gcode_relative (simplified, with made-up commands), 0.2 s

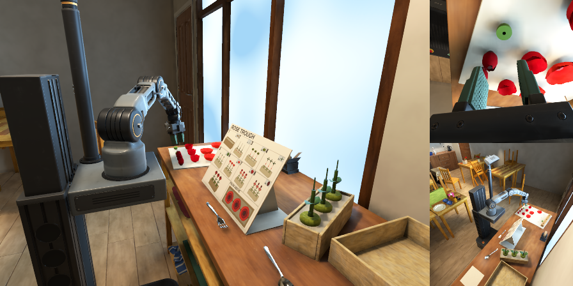R 356 506 100, 9 -17 -98, 86 50 -1, 43. Base. Camera 59 -864 500, 34 89 -28, 93 -36 0

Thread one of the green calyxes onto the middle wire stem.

G91 G1 X-3.0 Y12.2 Z-17.7 A-0.3 B-0.2 C2.3 S42.7
